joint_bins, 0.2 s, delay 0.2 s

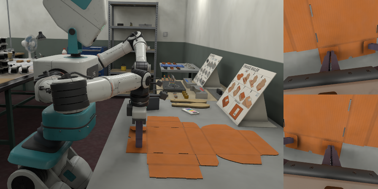R joints 105 61 -98 125 -77 81 -120, 365 -201 21, 0 17 -98, 5 -98 -17, 3. L joints 122 16 -114 113 -64 57 -92, 356 -9 21, 1 -17 -99, 6 -98 17, 5. Torso joints 208. Base. Camera 418 -1122 421, -5 97 -22, 100 6 2

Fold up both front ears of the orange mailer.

135 136 134 127 137 139 121 13 135 140 132 135 133 136 124 14 128 128 128 128
